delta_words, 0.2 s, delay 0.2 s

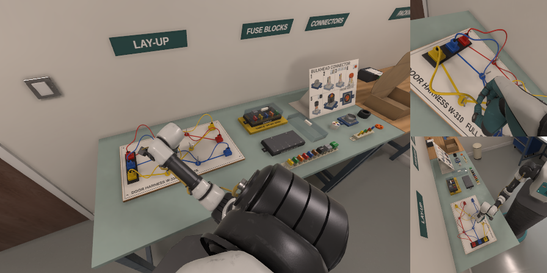R -154 613 427, 14 97 -22, -51 26 82, 0, tips 18 37 107, 19 51 109, 6 45 63, -10 43 56, -22 42 51. Base. Head -52 45. Camera 680, 0 72 70, 100 0 0

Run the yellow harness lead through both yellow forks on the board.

R down 33 near 3 open 1t501508496i502492495m500500501r499500500l500500500 B500500500 E501500
